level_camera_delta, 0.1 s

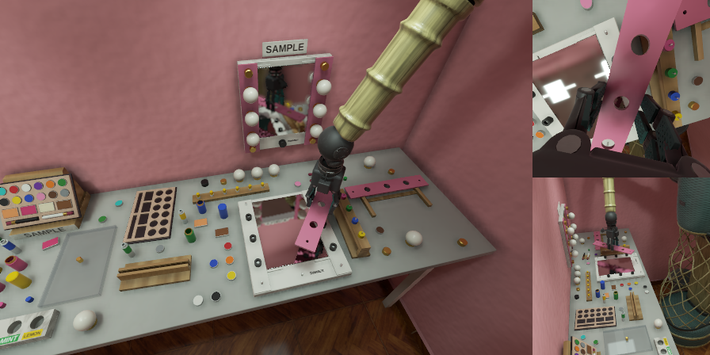R 173 603 481, 2 100 0, 91 -1 -42, 58. Camera 1541, 0 72 70, 100 0 0

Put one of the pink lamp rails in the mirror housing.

R446499484499482501490
